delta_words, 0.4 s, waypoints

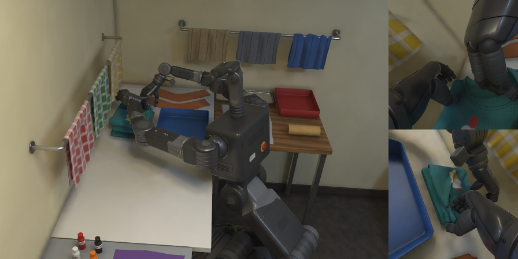R -191 1173 1997, 0 100 0, -81 -1 -58, 45, tips 15 17 124, 21 76 125, 4 77 125, -12 77 122, -28 78 110. L -339 1164 2005, -26 87 43, 35 50 -80, 39, tips 15 -19 124, 21 -73 125, 4 -74 125, -13 -73 122, -28 -75 109. Base. Camera 1246, 2 55 83, 100 -4 0

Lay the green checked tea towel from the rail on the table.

R right 6 up 2 away 29 tipaway 2 tipright 3t500499500i500500500m500501500r500500500l500500500 L left 3 up 3 away 19 tipaway 1 close 2t500499501i500501500m500500501r500499500l500499500 B500500500
